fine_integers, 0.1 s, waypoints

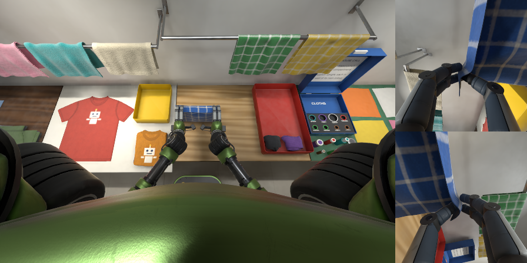R 509 -99 275, 100 -1 3, -3 0 100, 0, tips 0 -8 147, 12 6 147, -12 5 148. L 511 95 275, 100 0 3, 3 0 -100, 0, tips 0 4 142, 12 -6 144, -12 -7 144. Base. Head 0 69. Camera 86 0 1016, 36 0 -93, 0 -100 0
50867,-9863,27541,11897,11842,12139,0,0,-831,14715,1152,600,14723,-1151,537,14759,51096,9452,27504,-11865,11903,-12221,0,0,376,14163,1152,-634,14439,-1152,-715,14401,0,0,0,5,11991

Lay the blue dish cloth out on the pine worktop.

46930,-9891,23504,13407,13300,11153,0,0,1567,13410,1152,-1104,13904,-1151,-1135,13917,47093,9482,23434,-13400,13424,-11176,0,0,-655,13553,1151,236,13986,-1151,205,13970,27,-34,0,25,11971
